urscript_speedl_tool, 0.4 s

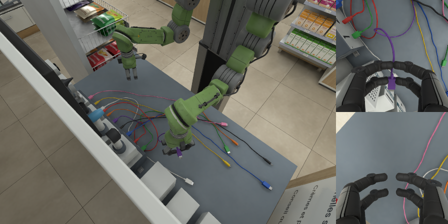R -194 750 693, 0 100 0, 20 0 -98, 15, tips 19 -16 130, 18 16 130, -18 16 131, -18 -16 131. L 37 682 251, 0 100 0, 95 0 31, 0, tips 19 8 130, 18 -4 130, -18 -14 129, -18 14 129. Base. Camera 821, 0 85 52, 100 -1 0

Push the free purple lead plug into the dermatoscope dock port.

speedl(in_tool([0.000, 0.000, 0.000, 0.00, 0.00, 0.00]), a=5) # right
rq_move(224) # right
set_thumb([0.000, 0.000, 0.000]) # right
set_index([0.000, 0.000, 0.000]) # right
set_middle([0.000, 0.000, 0.000]) # right
set_ring([0.000, 0.000, 0.000]) # right
speedl(in_tool([0.083, -0.079, -0.069, 0.00, 0.00, 0.70]), a=5) # left
rq_move(255) # left
set_thumb([0.000, 0.000, 0.000]) # left
set_index([0.000, 0.000, 0.000]) # left
set_middle([0.000, 0.000, 0.000]) # left
set_ring([0.000, 0.000, 0.000]) # left
set_base([0.000, 0.000, 0.000])
